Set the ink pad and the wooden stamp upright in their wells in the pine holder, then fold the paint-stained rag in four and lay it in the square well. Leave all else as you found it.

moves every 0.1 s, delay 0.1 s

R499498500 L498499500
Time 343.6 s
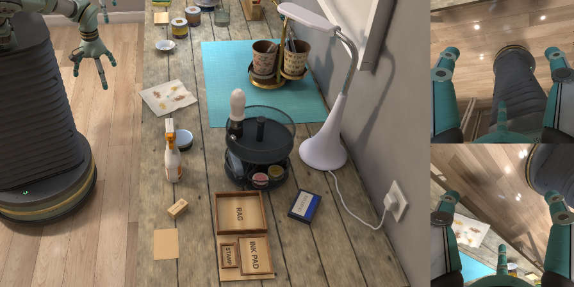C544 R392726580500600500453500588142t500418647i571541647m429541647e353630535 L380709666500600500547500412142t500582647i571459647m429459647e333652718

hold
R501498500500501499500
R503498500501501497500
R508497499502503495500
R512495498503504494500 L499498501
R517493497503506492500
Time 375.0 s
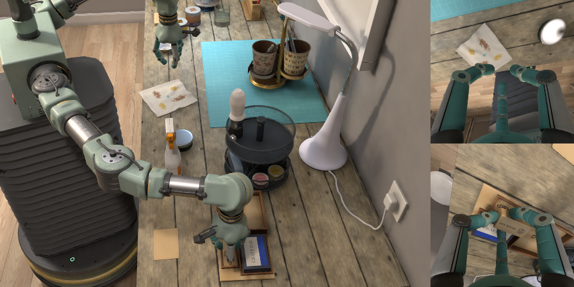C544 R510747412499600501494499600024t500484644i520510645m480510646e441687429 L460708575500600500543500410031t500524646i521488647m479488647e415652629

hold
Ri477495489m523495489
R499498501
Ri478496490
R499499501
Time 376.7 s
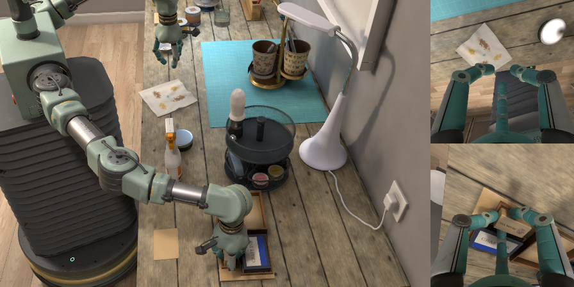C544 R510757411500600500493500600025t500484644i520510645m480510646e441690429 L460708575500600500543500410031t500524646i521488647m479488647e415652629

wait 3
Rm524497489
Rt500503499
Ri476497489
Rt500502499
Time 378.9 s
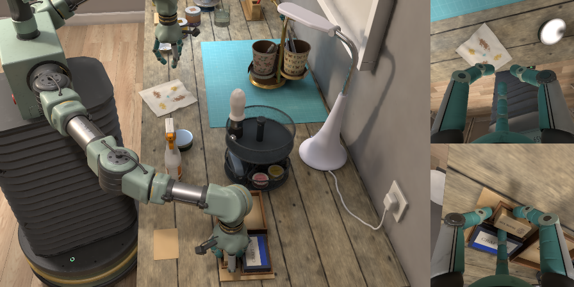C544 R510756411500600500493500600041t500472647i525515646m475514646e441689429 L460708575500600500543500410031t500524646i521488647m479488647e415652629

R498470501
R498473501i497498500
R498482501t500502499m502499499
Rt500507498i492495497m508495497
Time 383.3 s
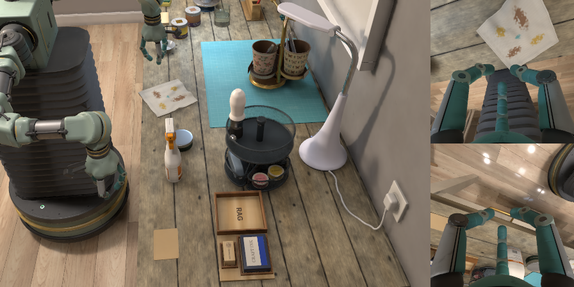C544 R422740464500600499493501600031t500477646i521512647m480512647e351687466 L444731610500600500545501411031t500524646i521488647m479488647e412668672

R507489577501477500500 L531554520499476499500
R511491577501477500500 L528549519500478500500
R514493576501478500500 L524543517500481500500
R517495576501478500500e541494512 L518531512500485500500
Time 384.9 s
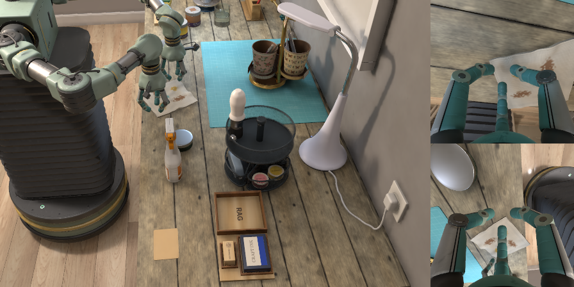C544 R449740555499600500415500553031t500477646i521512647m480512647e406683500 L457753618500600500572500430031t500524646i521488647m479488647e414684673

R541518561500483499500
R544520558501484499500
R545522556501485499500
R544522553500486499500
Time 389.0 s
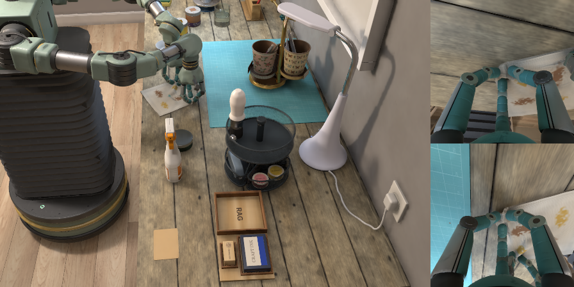C544 R475761590500600501402500522013t500490647i512507647m483510647e424694541 L457761619501600500574499432013t500520647i510495646m489494646e414688673

Rt500505500i495497500 Li496502500
Rt500506500i500499500 Li495502500m504502500
Rt500505499i500499499 Li494503500m505502500
Rt500508495i490493494m509495496 Li498501499m502500499
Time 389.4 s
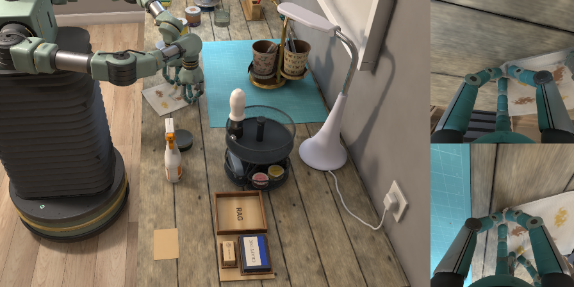C544 R475760590500600500402500522012t500493648i512508648m482511647e424693541 L457760619500600500574500432011t500520647i508496648m490495647e414688673

Rt500514492i482488490m517490492 Lt500493498i490505494m510504495
R498502500t500518489i477485485m521488488 L499502500t500487495i482509488m518508489
Lt500484492i477512484m523511485
hold
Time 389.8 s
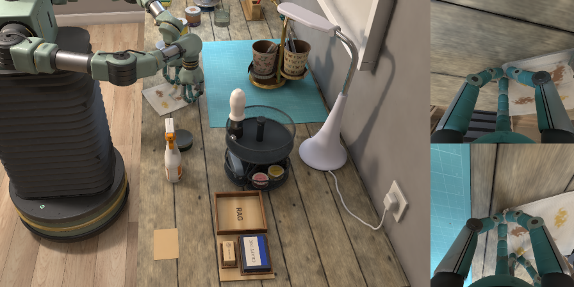C544 R475761590500600500402500522006t500495647i510508647m488508645e424694541 L457761619500600500574500432005t500515645i507499647m490498646e414688673

hold
R494490497 L496489498
R489480494 L493478495
R480470488 L484469490
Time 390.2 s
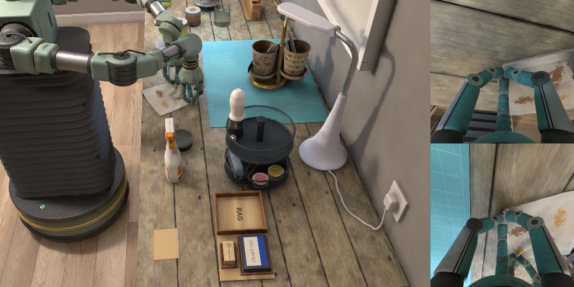C544 R474759589500600500402500522005t500495647i510508647m488508645e424692540 L456759618500600500574500432004t500514645i507499647m491499646e414687673

R473467484 L475467485
R464474481 L466475481
R460485479 L462486479
R458500478 L460501479500500501500
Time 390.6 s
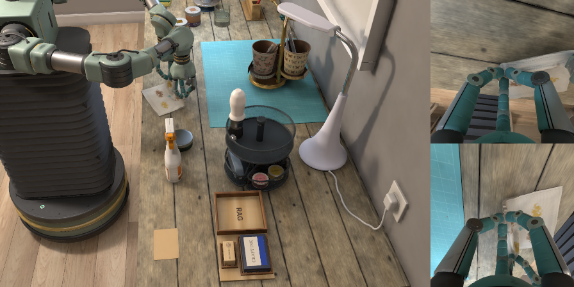C544 R465751584501600500402501522005t500495647i510508647m488507645e421687528 L448751613500600500574500432004t500514645i507499647m491499646e413681674

R460511479m516490490 L461511479
R465518481 L465518482
R471520485t500516490 L471519485t500488494i478509485
R480514491t500509493i485489490m511493493 L480514491t500492496i486505490m514504491
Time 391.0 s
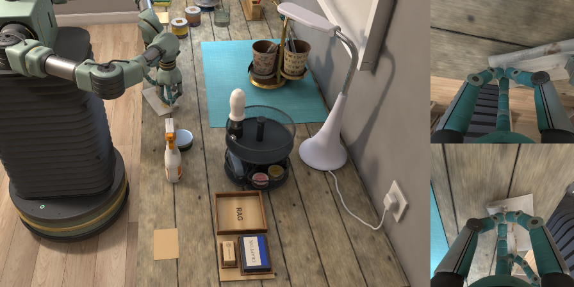C544 R454755577500600500402500522005t500495647i510508647m488507645e417690517 L437755607500600500574500432004t500514645i507499647m491499646e414684672

Rt500494498i499497497m501499499 L489508496t500501499i501496497m501496497
Rt500484500i508503500m493504502 Lt500508502i511490500m491491500
Rt500483500i510505500m492506502 Lt500510502i513490500m489490501
Rt500487501i509506501 Li512492501m489492502
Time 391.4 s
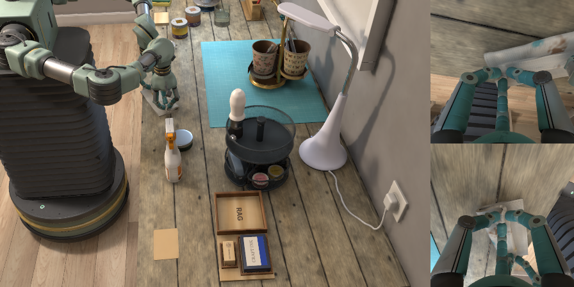C544 R452757576500600500402500522022t500481646i516509646m483510646e416692515 L435757605500600500574500432021t500521646i515492646m485491646e414686671

Rt500495500i504503500 Lt500502501i506496501m495497501
Rt500500501i501501500m499500500 Li501499501
R499498500t500501500 L499498501
R499495500t500501500 L499494501
R498490500 L498490500
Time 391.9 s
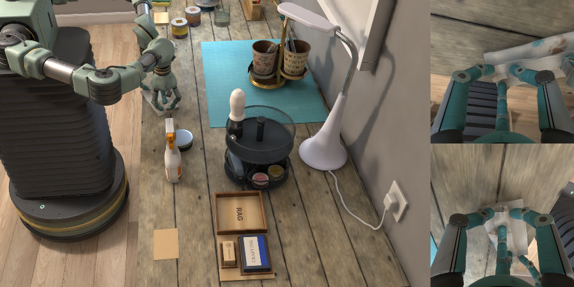C544 R452757576500600500402500522031t500477647i520512646m480511647e416692515 L435757605499600500574501432030t500523647i520488647m479488647e414686671

R498485500 L498485500
R497483500 L497483500
R497484500 L497484500
R497486501500501500500t500496500i504502500m496502500 L497486502
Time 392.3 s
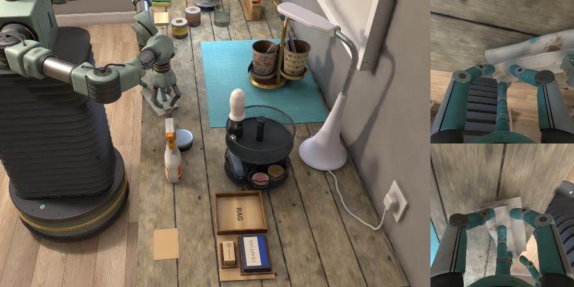C544 R451753575500600500402500522030t500477647i520512646m480511647e415689515 L434753605500600500573500432030t500523647i520488647m479488647e414683671

R494488508500506500500t500492500i507504500m493504500 L497489512
R491489516500513500500m494504500 L497489525
R484489529500523500500 L495488543
R479488538499531500500 L494486558
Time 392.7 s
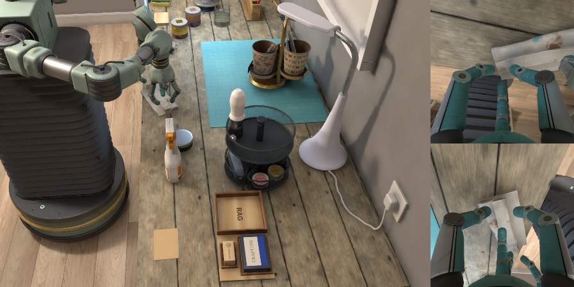C544 R449750579500600500405500532045t500469647i526516646m474515647e416688517 L434750611500600500573500432030t500523647i520488647m479488647e413680677

R475491546500537500500 L492487568
R472495550500539500500 L492490573
R471503551500539501500 L492496575
R472509550500537501500 L492502575
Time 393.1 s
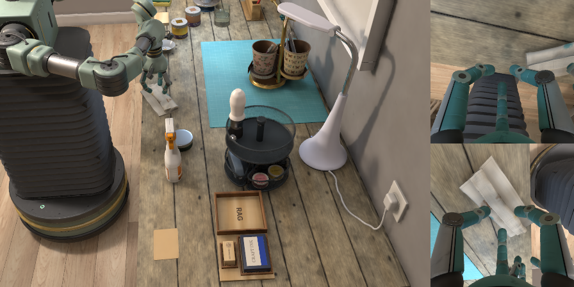C544 R441748593500600500426500567046t500469647i527516646m473516647e420691526 L431746632500600500574500432030t500523647i520488647m479488647e407677697

R476511542500531500500 L492508572
R481510533500524500500 L492510568
R488506520500515500500 L493510555
L494508540
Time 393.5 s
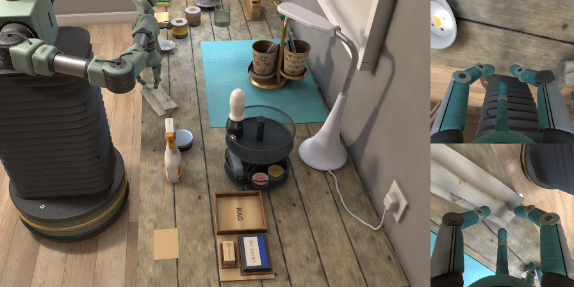C544 R435752605500600500448500586046t500469647i527516646m473516647e423696536 L429749654500600500574500432030t500523647i520488647m479488647e398678716

L496504523
hold
hold
L500499500
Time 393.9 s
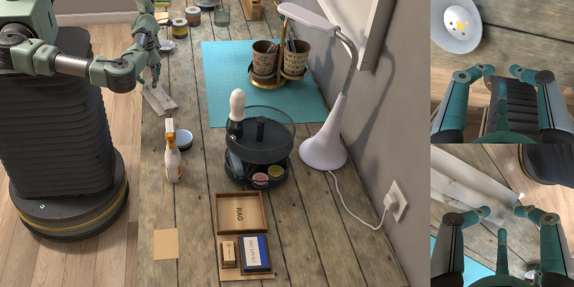C544 R434752606499600500451500587046t500469647i527516646m473516647e423697537 L428751660499600500573500432030t500523647i520488647m479488647e394679720

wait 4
R500499498 L499499498
hold
hold
hold
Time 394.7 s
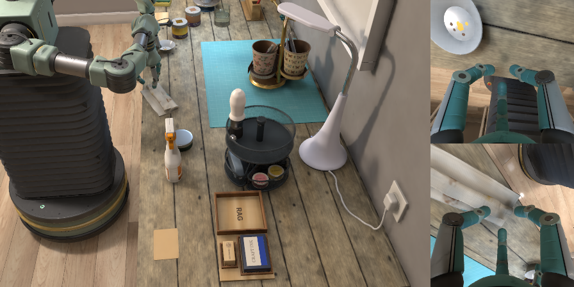C544 R434752606499600500450500587046t500469647i527516646m473516647e423697537 L428751660499600500574500432030t500523647i520488647m479488647e395679720

hold
R506493495t500505500i497498500m504498500
R514488489501500499500i496498500
R527488479t500505500m504497500
R536493472t500505500i496498500m504497500
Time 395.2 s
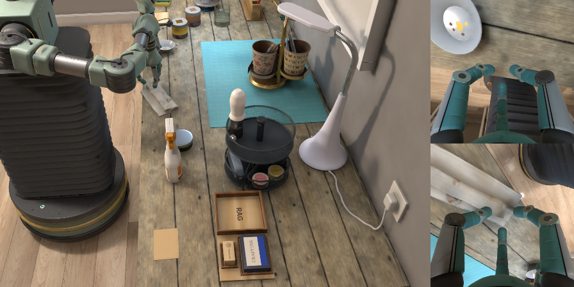C544 R436751605500600500451500587040t500473647i525515646m476514647e423696536 L428751660499600500574500432030t500523647i520488647m479488647e395679720

R537502471t500505500i496498500m504497500
R532510475t500505500i497498500m505498500
R520517483t500505500i496498500m505498500
R508522490t500505500i496498500m505498500
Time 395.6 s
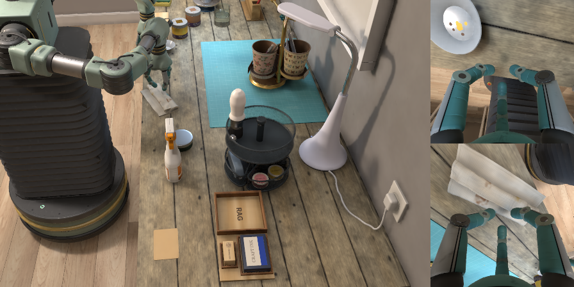C544 R448751596500600501450499587028t500479647i520512646m481511647e421695530 L428751659499600500574500432030t500523647i520488647m479488647e395679720

R494519492t500505500i496498500m504497500
R484512490t500505500i496497500m504497500
R478505487t500505500i496497500m505497500
R475501486t500505500i496497500m505497500
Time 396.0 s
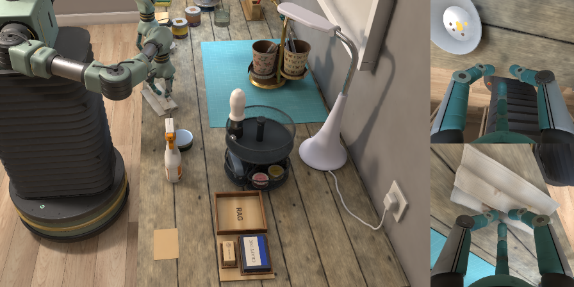C544 R447757593500600501450500587016t500486647i516509646m486508647e420698527 L428751660499600500574500432030t500523647i520488647m479488647e395679720

R474500486t500505500i496498500m505497500
R474500486t500505500i496498500m505497500
R474499486t500505500i496498500m505497500
R476497487t500506500i496497500m505497500
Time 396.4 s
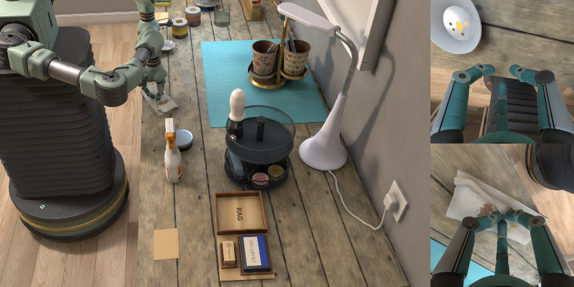C544 R440758588501600501450500587004t500492647i511507647m492505647e417699520 L428751659499600500574500432030t500523647i520488647m479488647e395679720

R481487490t500506499i496497500m506497499
R488476496t500497499i501500500m497501499
R495471509t500486499i508505500m490505498
R498473524t500478499i516509500m483509499
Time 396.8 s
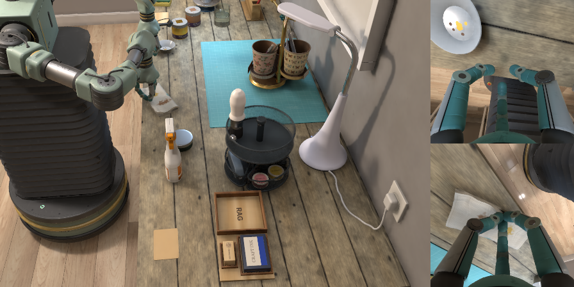C544 R434754585501600501450500587003t500492647i509505647m492505648e416697517 L428751659499600500574500432030t500523647i520488647m479488647e395679720

R500483540t500480500i516509500m483510500
R501492550m488507500
R500499549
R500501541
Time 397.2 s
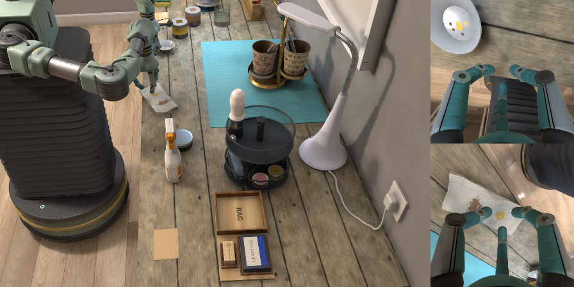C544 R434749597500600501450500587043t500470647i525514647m475515647e421695530 L428751659499600500574500432030t500523647i520488647m479488647e395679720

R499501526
R499500513 L499498499
hold
hold
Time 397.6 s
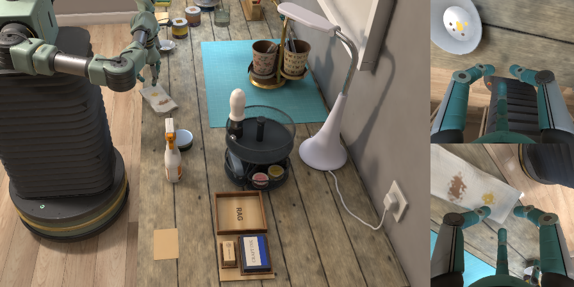C544 R434749606500600500450500587045t500469647i526515647m473516647e423695536 L428751660499600500574500432030t500523647i520488647m479488647e395679720

hold
hold
R498505499500499500500
R497516498500498500500
R496527497499496500500
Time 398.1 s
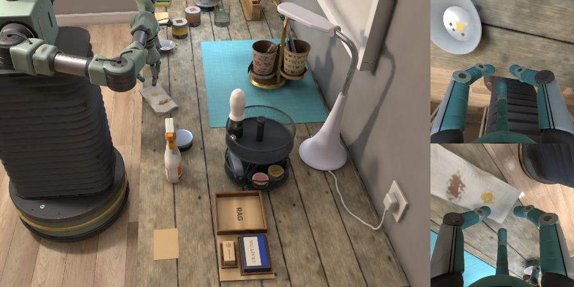C544 R434751606500600500450500587045t500469647i526515647m473516647e423696536 L428751660499600500574500432030t500523647i520488647m479488647e395679720

R496532497499496500500
R496528498499496500500
R497520499
R498512499
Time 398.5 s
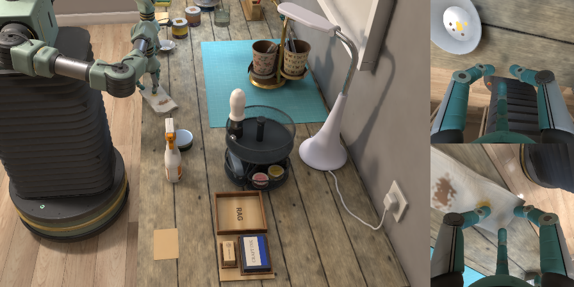C544 R433760605500600500446500584045t500469647i526515647m473515647e422701536 L428751659499600500574500432030t500523647i520488647m479488647e395679720

R498507499
Ri501501500
R499504499
R499503499t500505500i497499501m504498501
hold
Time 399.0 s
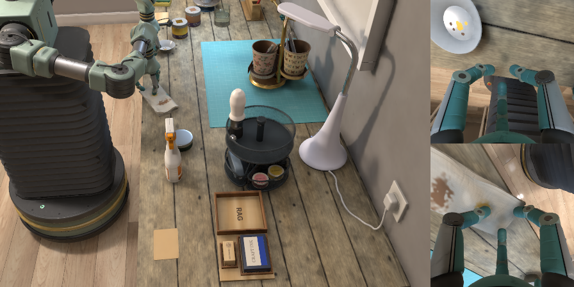C544 R433760605501600500446501584045t500469647i526515646m473515646e422702536 L428751659499600500574500432030t500523647i520488647m479488647e395679720

Rt500505500i497498501m504498500
Rt500506500i496498500m505497500
R498503499i496498500m505498500
Rt500506500i496498500m504498500
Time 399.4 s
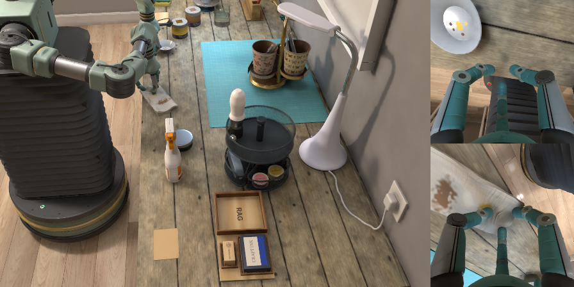C544 R433760605500600500446500584034t500476647i523513646m478512647e422702536 L428751659499600500574500432030t500523647i520488647m479488647e395679720

R499502499t500506500i496498500m504498500
Rt500506500i496498500m504498500
R499503499t500506499i497498500m504498500
Rt500506499i497498500m504498500
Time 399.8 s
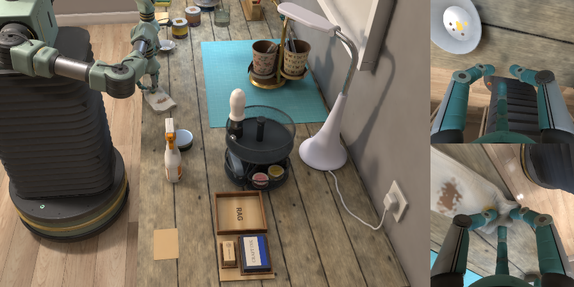C544 R433760605500600500446501584024t500482647i518511646m482510646e422702536 L428751659499600500574500432030t500523647i520488647m479488647e395679720

Rt500505500i497498500m504498500
R498502499t500504500m504498500
Rt500505500i497498500m504497500
Rt500500499i496498501m504497500
